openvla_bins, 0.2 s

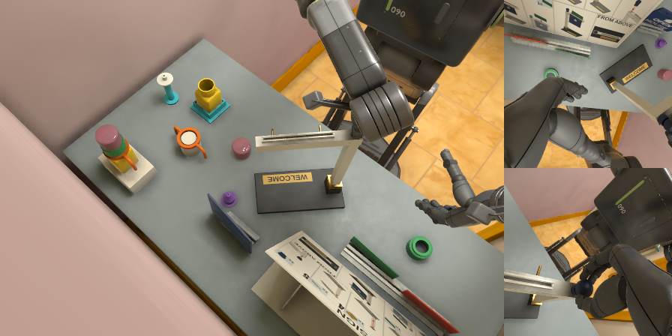R 215 -86 764, 8 45 89, 28 -87 41, 22, tips 15 26 124, 24 62 125, 7 64 125, -10 43 56, -22 42 51. L 343 25 717, -24 -59 77, 10 -80 -59, 96, tips 15 12 123, 21 -106 124, 4 -106 125, -13 -107 122, -28 -104 102. Base. Camera 1826, 0 -43 -90

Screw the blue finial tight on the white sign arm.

127 128 128 135 162 196 18 128 128 128 128 128 128 128 128 128 128 128 128 128 128 128 128 128 128 128 128 128 255 128 128 128 128 128 128 128 128 128 128 128 128 128 128 128 128 128 128
